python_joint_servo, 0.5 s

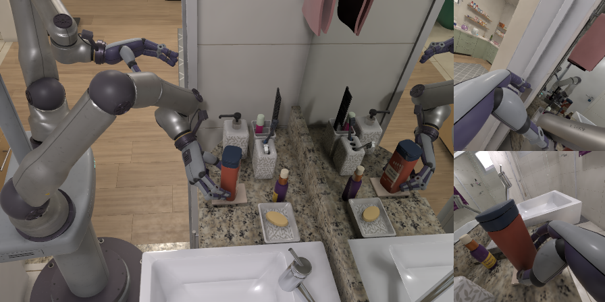R joints -26 42 101 98 -84 22, 529 -216 46, 76 -31 -57, -38 -93 -1, 57, tips 17 16 137, 26 89 138, 6 89 138, -11 28 72. L joints -59 -3 133 79 -57 0, 379 42 263, 69 -63 -36, -71 -69 -14, 106, tips 17 12 136, 28 -115 137, 6 -116 138, -18 -116 134. Camera 353 -892 883, 17 68 -71, 98 -20 5
right.servo_j([-0.445, 0.742, 1.767, 1.704, -1.472, 0.391])
right.gripper.move(0.057)
right.move_thumb(0.017, 0.016, 0.137)
right.move_index(0.026, 0.089, 0.138)
right.move_middle(0.006, 0.089, 0.138)
right.move_ring(-0.011, 0.028, 0.072)
left.servo_j([-1.026, -0.050, 2.320, 1.378, -1.004, -0.007])
left.gripper.move(0.106)
left.move_thumb(0.017, 0.012, 0.136)
left.move_index(0.028, -0.115, 0.137)
left.move_middle(0.006, -0.116, 0.138)
left.move_ring(-0.018, -0.116, 0.134)

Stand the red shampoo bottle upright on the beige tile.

right.gripper.move(0.085)
right.move_thumb(0.017, 0.001, 0.137)
right.move_index(0.027, 0.102, 0.138)
right.move_middle(0.005, 0.102, 0.138)
right.move_ring(-0.011, 0.030, 0.087)
